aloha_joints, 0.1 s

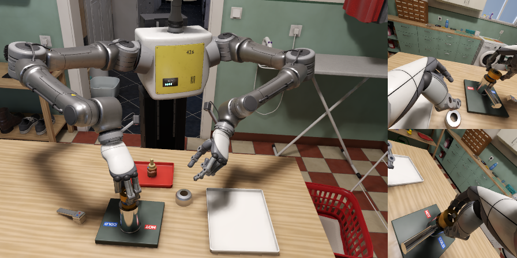R joints 80 81 -81 93 -96 49 -152, 667 -346 154, -1 0 -100, 99 13 -1, 42, tips 14 21 134, 27 79 135, 7 79 136, -11 47 60. L joints 91 39 -85 94 -124 32 -71, 638 -135 156, -6 -71 -70, -100 8 0, 31, tips 13 -18 134, 16 -83 135, 7 -47 80, -11 -44 72. Torso joints 663. Base. Camera 1333 -454 773, -78 35 -52, 37 93 6
[1.585, 0.679, -1.486, 1.644, -2.170, 0.552, -1.236, 0.30, 0.013, -0.018, 0.134, 0.016, -0.083, 0.135, 0.007, -0.047, 0.080, -0.011, -0.044, 0.072, 1.397, 1.413, -1.408, 1.632, -1.675, 0.848, -2.647, 0.40, 0.014, 0.021, 0.134, 0.027, 0.079, 0.135, 0.007, 0.079, 0.136, -0.011, 0.047, 0.060, 0.663, 0.000, 0.000, 0.000]

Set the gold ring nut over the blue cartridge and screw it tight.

[1.580, 0.690, -1.483, 1.663, -2.179, 0.565, -1.228, 0.30, 0.013, -0.017, 0.134, 0.016, -0.084, 0.135, 0.007, -0.047, 0.080, -0.011, -0.044, 0.071, 1.386, 1.411, -1.409, 1.635, -1.686, 0.835, -2.638, 0.26, 0.010, 0.039, 0.130, 0.025, 0.069, 0.134, 0.007, 0.070, 0.133, -0.011, 0.046, 0.061, 0.664, 0.000, 0.000, 0.000]
